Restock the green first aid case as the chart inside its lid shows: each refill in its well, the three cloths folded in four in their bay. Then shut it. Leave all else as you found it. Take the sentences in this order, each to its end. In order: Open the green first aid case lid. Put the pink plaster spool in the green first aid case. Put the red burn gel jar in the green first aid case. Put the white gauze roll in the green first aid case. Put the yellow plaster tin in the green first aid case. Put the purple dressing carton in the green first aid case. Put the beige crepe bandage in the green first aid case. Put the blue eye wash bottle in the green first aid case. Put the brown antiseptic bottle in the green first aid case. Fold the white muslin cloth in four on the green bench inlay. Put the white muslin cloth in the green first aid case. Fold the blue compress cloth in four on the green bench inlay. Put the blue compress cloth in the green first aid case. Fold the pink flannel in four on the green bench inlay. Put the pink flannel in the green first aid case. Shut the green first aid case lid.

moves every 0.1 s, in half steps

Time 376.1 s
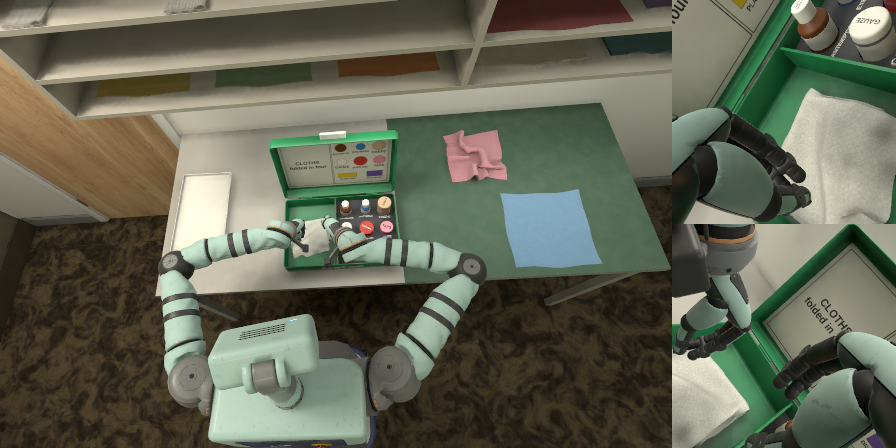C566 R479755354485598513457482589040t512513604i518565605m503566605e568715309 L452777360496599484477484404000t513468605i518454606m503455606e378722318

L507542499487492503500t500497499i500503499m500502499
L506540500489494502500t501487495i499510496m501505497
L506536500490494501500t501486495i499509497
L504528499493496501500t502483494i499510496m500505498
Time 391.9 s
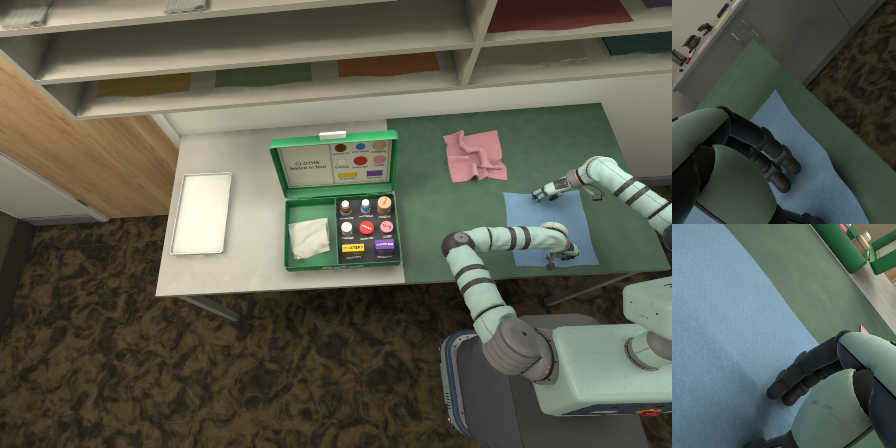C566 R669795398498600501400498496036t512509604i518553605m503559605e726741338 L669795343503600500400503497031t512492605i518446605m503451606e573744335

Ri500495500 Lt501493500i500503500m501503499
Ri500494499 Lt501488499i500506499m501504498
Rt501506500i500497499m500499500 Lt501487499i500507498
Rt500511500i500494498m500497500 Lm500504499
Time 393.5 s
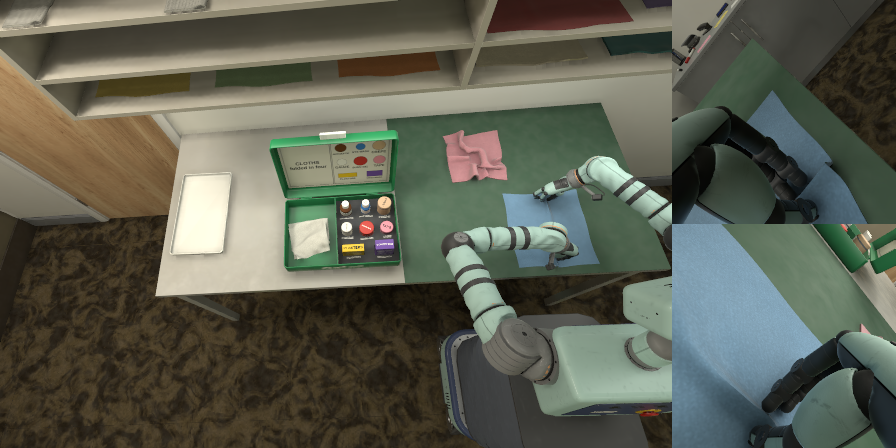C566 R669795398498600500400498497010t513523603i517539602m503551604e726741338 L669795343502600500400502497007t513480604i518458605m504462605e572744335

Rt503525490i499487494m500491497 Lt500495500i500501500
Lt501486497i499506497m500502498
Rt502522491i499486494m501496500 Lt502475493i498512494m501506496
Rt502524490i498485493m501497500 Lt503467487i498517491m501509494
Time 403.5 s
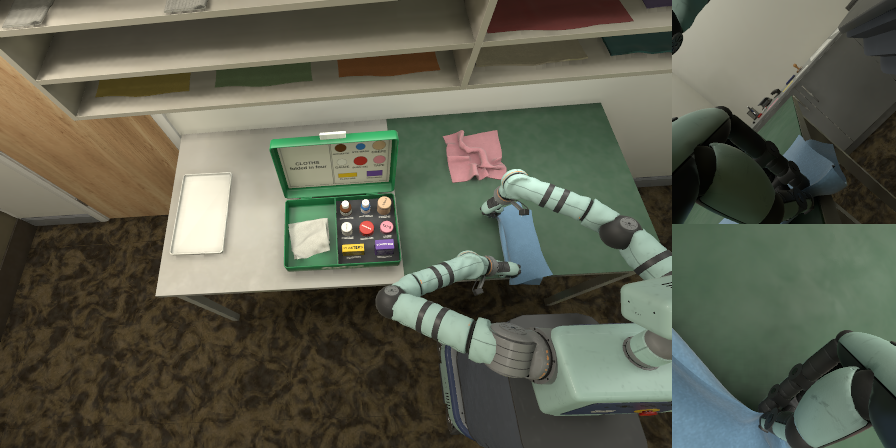C566 R622792382547588502412547497000t512531603i518537604m503539602e677730338 L628793328547588502412547497000t513473604i518462604m504464604e524746297

Rt502504498i500505500m500509502 Lt501489497i500495501m500491501
Rt501491501i500518502m500515502 Lt500502500i500484502m499483501
Rt501487501i500521501m500518502 Lt500506500i500482501m500483501
Rt501485501i499520500m501514501 Lt500510501i500484500m501485501
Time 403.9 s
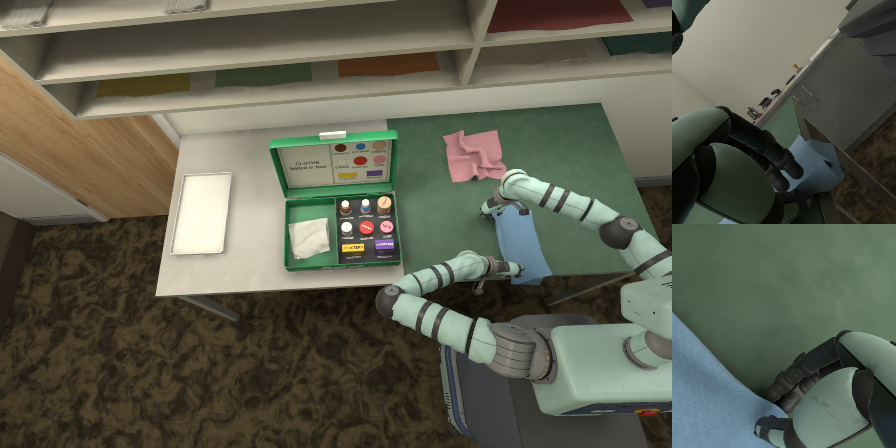C566 R622792382547588502412547497019t513523604i518555605m503555605e677730338 L628793328547588502412547497014t513474604i518447606m502448605e524746297

Rt500493501i500509500 Lt500506501i500493500m501492501
Li500498500m501497501
Ri500499500
Ri500499500 Li500501500m500501500
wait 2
R503494497 L497496497
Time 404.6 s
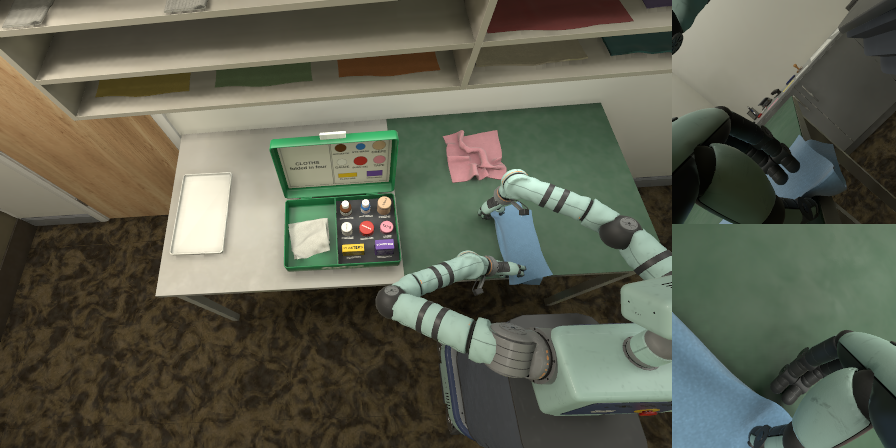C566 R622792382547588502412547497029t513519605i518560605m504560605e677730338 L628793328547588502412547497023t513479605i518443605m503443606e524746297

R502490496 L492496497i500499500m500499500
R502486496 L487496498
R500482497t500499499i500501500 L485494497
R500478497t500499499 L483492499
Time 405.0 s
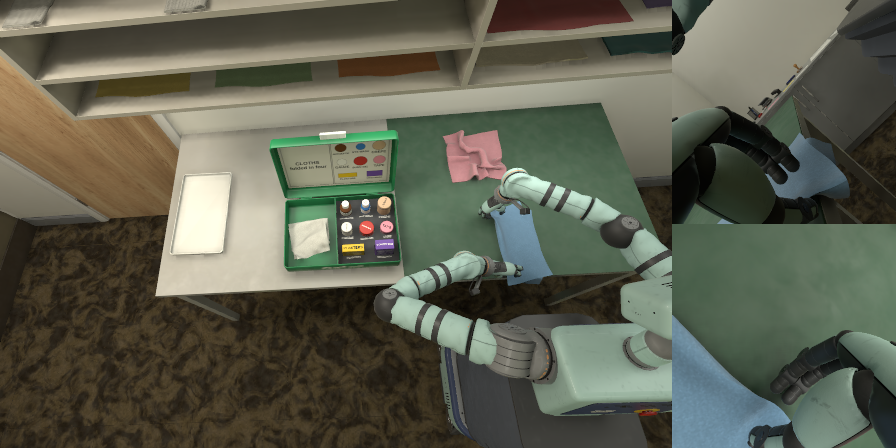C566 R622790382547588502412547497029t513519605i518560605m504560605e677729339 L624792328547588502412547497023t513479605i518443605m503443606e522745294

R502474496t500498500i500502500m500502500 L485490497t500502500i500498500m500498500
R507468496500500506500e518480508 L486484499500500506500
R513464497499500511500t500497500i500503500m500503500 L487476500499500511500
R520464499499500517500t500498500 L491468502500502518500t500502500i500498500m500498500
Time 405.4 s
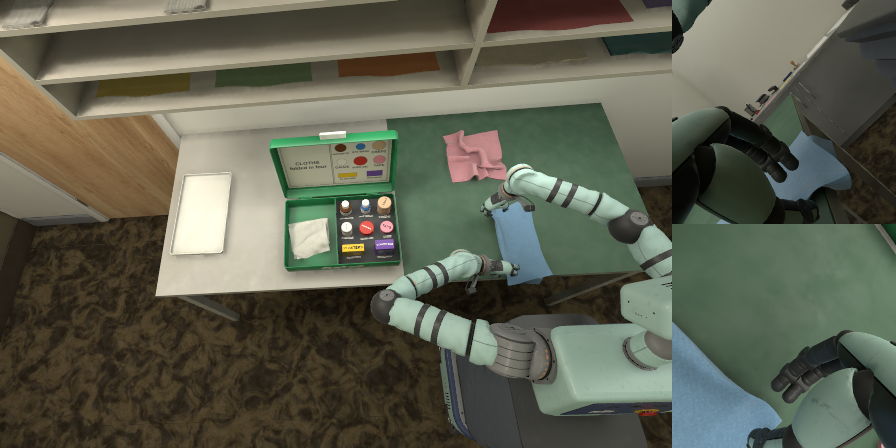C566 R622784382543590502410543497033t512517604i518562605m504562605e682724341 L620789328543590502410543496027t513480605i518441605m503441606e520740294

R526464499500500521500t500497500i500503500m500503500 L495464504500502521500
R529464496500500521500 L501462504500500521500t500504500i500497500m500497500
R533466495497500518500t500497500i500502500m500503500 L504464505499498520500t500502500i500499500m500499500
R540468497497500518500i500502500 L508464506499500520500t500505500i500496500m500496500
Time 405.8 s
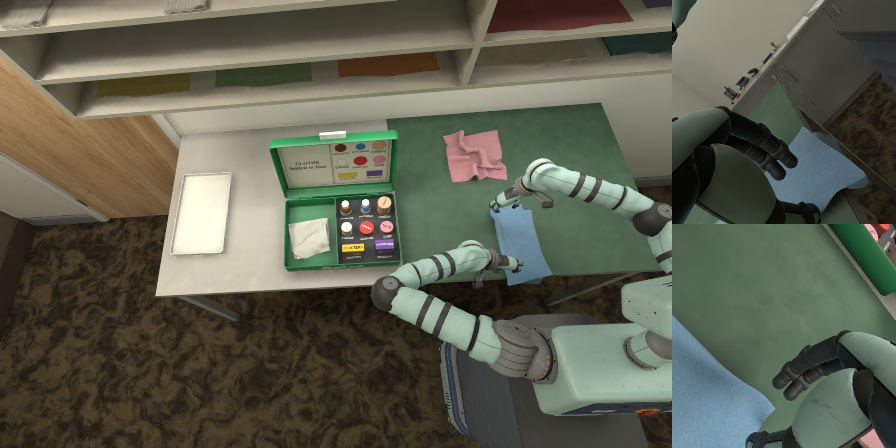C566 R628777382529596502404529497039t512514604i518565605m504565605e698723344 L619782329528596501404528496032t513483605i518438606m503438606e521729300

R547472496499500517500t500497500i500502500m500502500 L511464506499500520500t500502500i500499500m500499500e517464538
R556472494499500517500i500503500m500502500 L515464508499500520500t500505500i500495500m500495500
R564472492499500517500t500497500m500502500 L519462510499500520500t500501500i500499500m500499500
R570474493499500517500i500503500m500503500 L522462510500500521500t500505500i500494500m500494500
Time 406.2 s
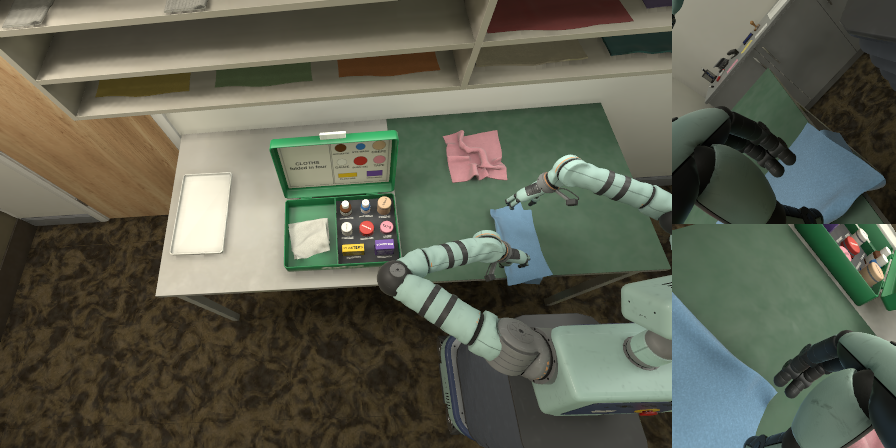C566 R639771381516599502401516497044t512511604i518568605m504568605e716724344 L621774332513599500401513496039t513487605i518435606m503435606e525721309

R573478493497500515500t501498500 L525462510501500520500t500501500i500499500m500499500
R563482493498500513500t501498500i500502500m500502500 L523468509500500516500t500505500i500495500m500495500
R546488495497500508500 L518476506499500511500
R525492495498500504500 L507486502
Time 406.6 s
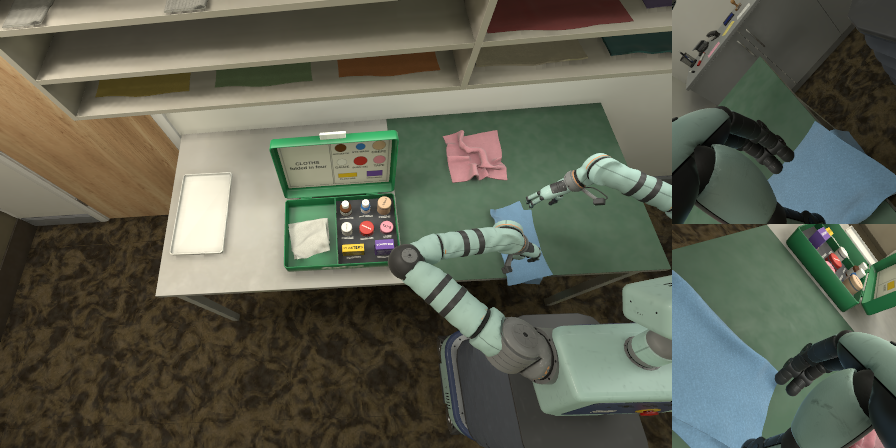C566 R652768380506600501400506497049t513509604i518570605m504570605e731725340 L626768334500600500400500496047t512490605i518431606m503431606e532716317

R507496496t500499500
hold
hold
hold
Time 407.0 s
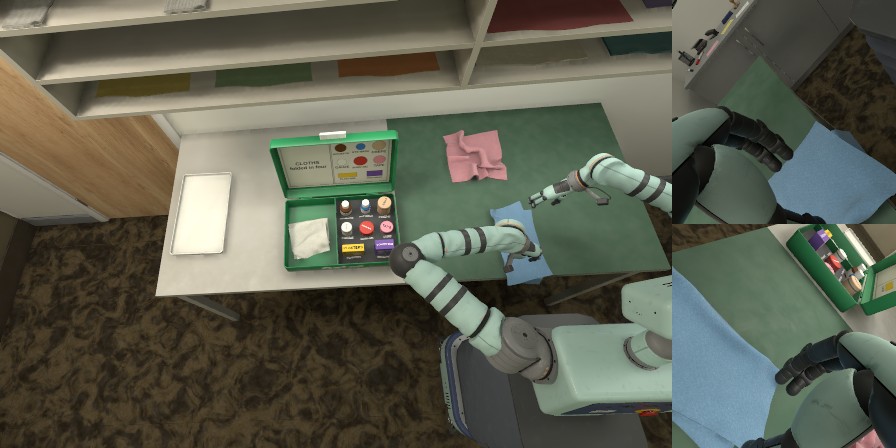C566 R653768380506600501400506497050t513508604i518570605m504570605e732725339 L626768334500600500400500496049t512492605i518430606m503429606e532715318

hold
R500498500
R499498498
hold
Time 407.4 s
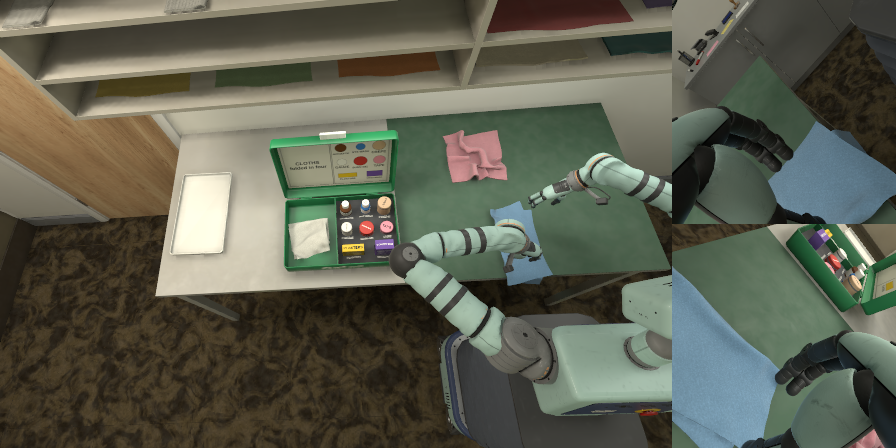C566 R653768380506600501400506497050t513508604i518570605m504570605e732725339 L626768334500600500400500496049t512492605i518430606m503429606e532715318

hold
hold
R489510499500498503500 L518510503
R475524498498496504500 L533524508500498500500
R465536499500494506500 L547536512500494497500
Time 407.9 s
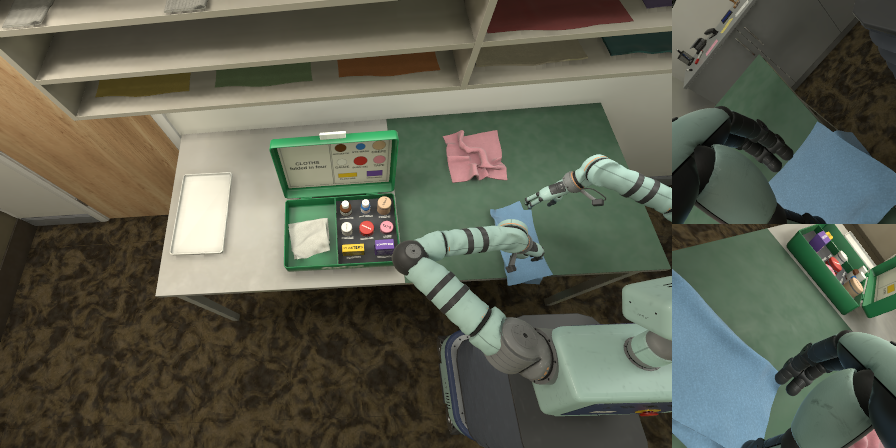C566 R650771380504600500400504495050t513508604i518570605m504570605e729728340 L629771335500600500400500496049t512492605i518430606m503429606e535718321

R459544498501494507500 L554544514500492497500
R461546497501496507500e464532504 L550546512502494499500
R466542497500496506500 L545544509502496499500
R475538495501496504500 L536540506502496496500
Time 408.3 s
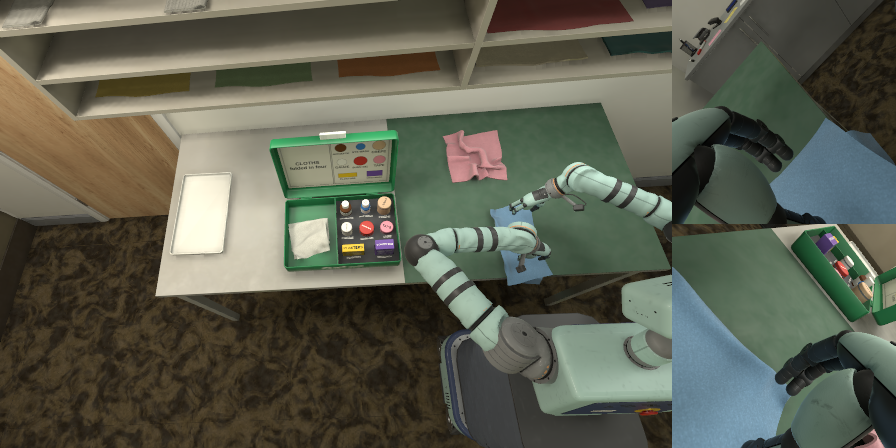C566 R641781380499600499400499491050t513508604i518570605m504570605e722735341 L640781339501600500400501491050t512492605i518430606m503429606e545727328

R482536497 L524538503
R490534498501498502500 L513534502502498499500
R497532497 L506530500
R500526497 L503526497
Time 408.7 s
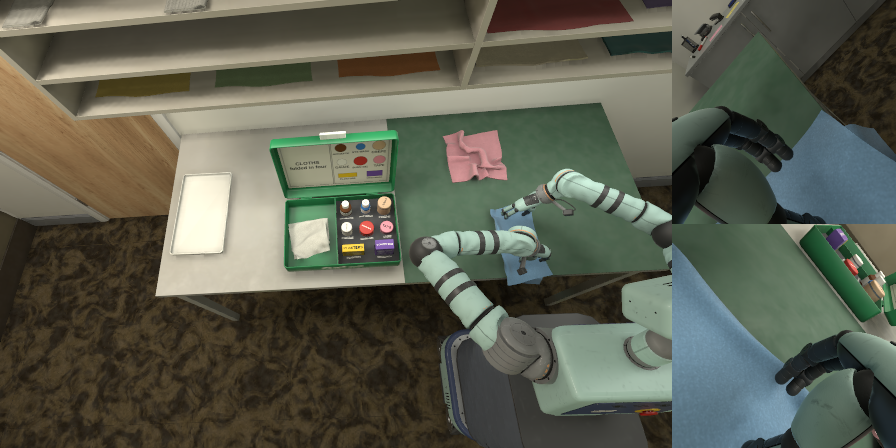C566 R638790380498600500401498489050t513508604i518570605m504570605e719740340 L644790339503600500401503490050t512492605i518430606m503429606e548734328

R502520499 L500522497
R500518497 L500518497
R500514497 L500514497
R500508497 L500508497
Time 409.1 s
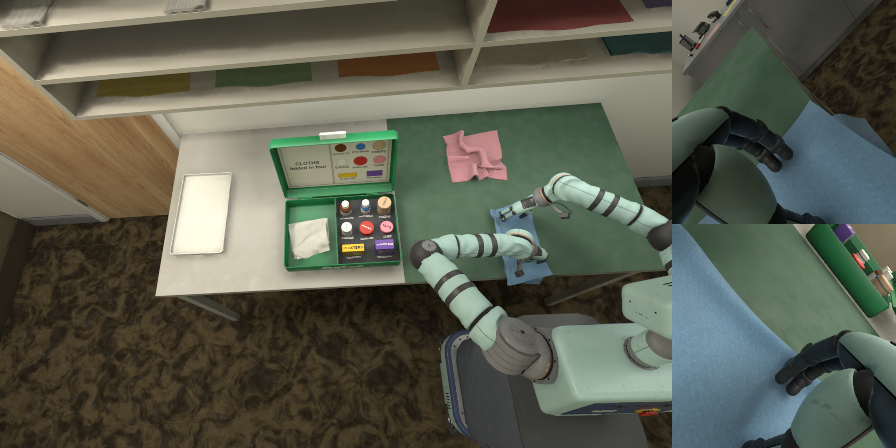C566 R638794380498600500401498489050t513508604i518570605m504570605e718743339 L644794339503600500401503490050t512492605i518430606m503429606e548738328

R500502497 L500504497
hold
R502500499
R503500497500502500500 L499500498500502500500
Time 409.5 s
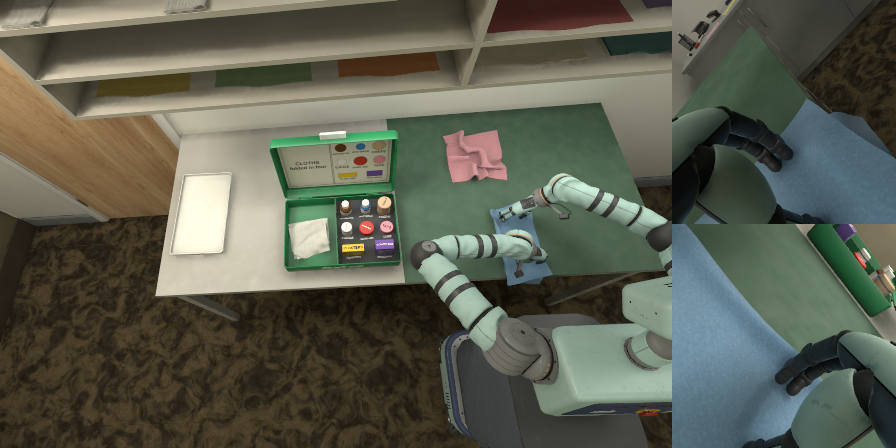C566 R638795380498600500401498489050t513508604i518570605m504570605e717743339 L644795339503600500401503490050t512492605i518430606m503429606e548738327

R505498496500504500500 L497500497t501501500
R505498496498506501500 L498500494500504500500
R505498493500506503500 L495500491500508500500
R506498492501508502500 L492500491500508500500t502502500
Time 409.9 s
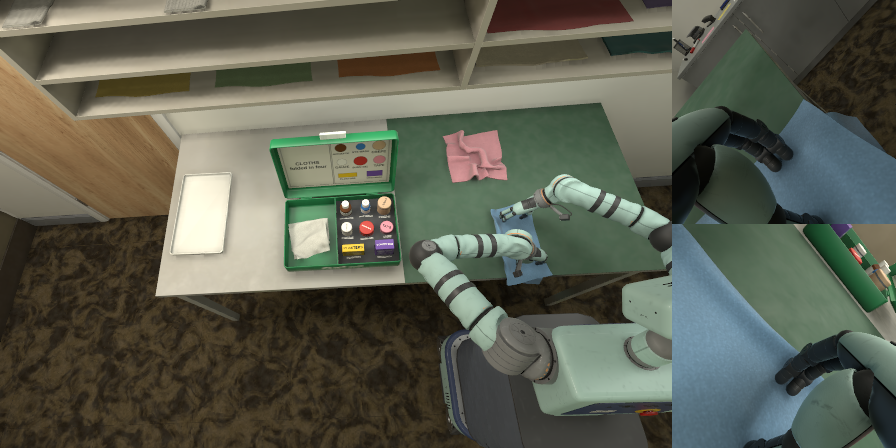C566 R639795380497600500400497493049t512509604i518570605m504570605e720743339 L643795338502600500400502494048t512490604i518430606m503429606e548738327

R508500491500510500500 L492500491500508500500
R506500489500510500500 L492500491500508500500t502503500m500500499
R506498489500508500500t502499500 L492500491500510500500t502503500
R508498491500508500500t503499501 L492500491499510498500
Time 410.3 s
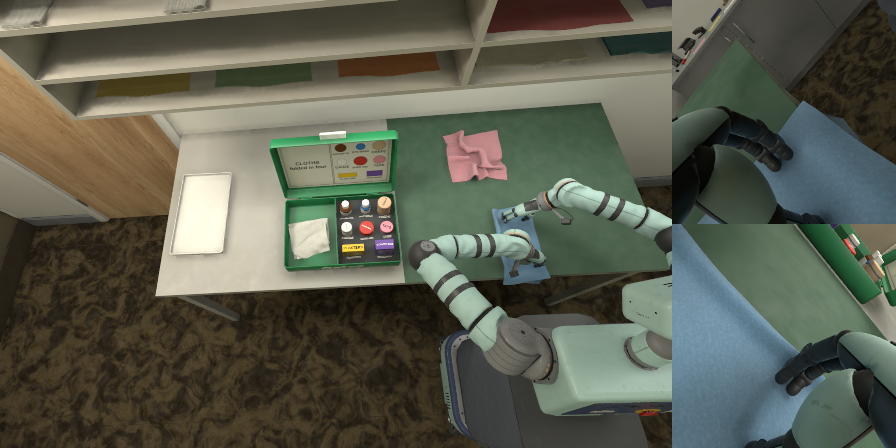C566 R640795378498600500400498500049t511509604i518570605m504570605e723743338 L641795337502600500400502500049t512491604i518430606m503429605e547737327

R506498492498510501500 L492500491499508498500t502504500
R505498490498510501500t503498501 L492500491500508500500
R505500490500510500500 L492500491500510500500
R506500489500508500500 L492500491500510500500t502503500
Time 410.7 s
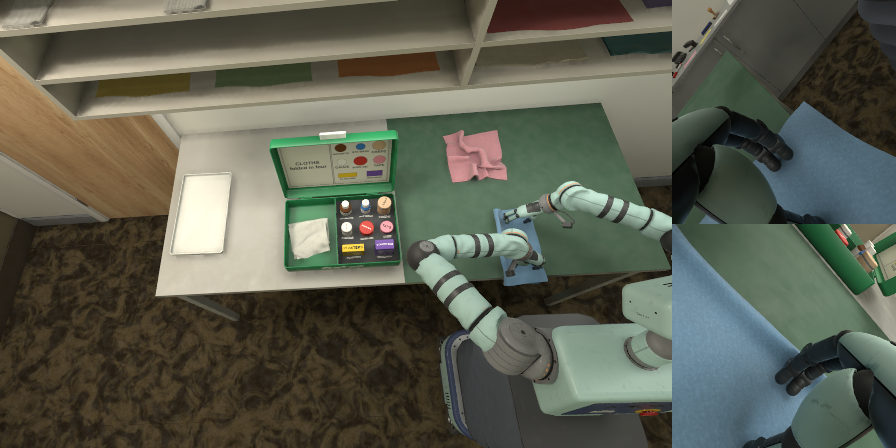C566 R642795377498600500400498508049t512509605i518570605m504570605e726743337 L640795336503600500400503507050t513492604i518430606m503429605e546736327

R506500489500508500500t503498500 L492500491500508500500t502503500
R506500492500508500500 L492500491500508500500
R505500493500506500500 L493500492500506500500
R502500493498506501500 L495500494499504498500
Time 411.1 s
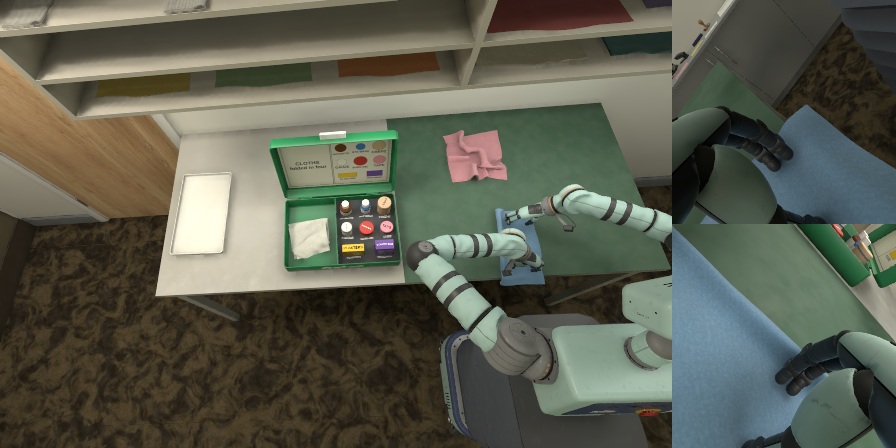C566 R643795375498600501401498513049t513509605i518570605m504570605e728742337 L638795334502600500401502513050t513492604i518430606m503429605e545735326

R502500493t503497499 L495500494499504498500
R502500496501502502500
hold
hold
